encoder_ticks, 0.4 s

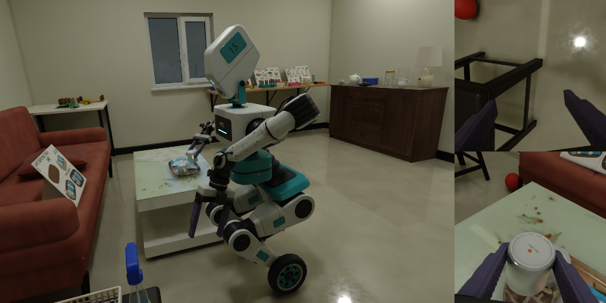R joints 114 146 -106 88 -57 83 -90, 159 -587 139, 69 38 -61, 49 -87 1, 66. L joints -12 117 -10 139 69 -47 163, 364 362 144, 34 6 -94, -92 -17 -34, 102. Torso joints 21. Base. Camera 590 1184 685, -35 -89 -28, -93 38 -5
3341,3714,840,3046,1401,2996,1026,66,1917,3380,1932,3625,2832,1512,3904,102,21,0,0,2048

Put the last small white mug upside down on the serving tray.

3324,3669,730,2887,1516,2971,871,56,1918,3381,1932,3625,2833,1512,3905,102,20,0,0,2048
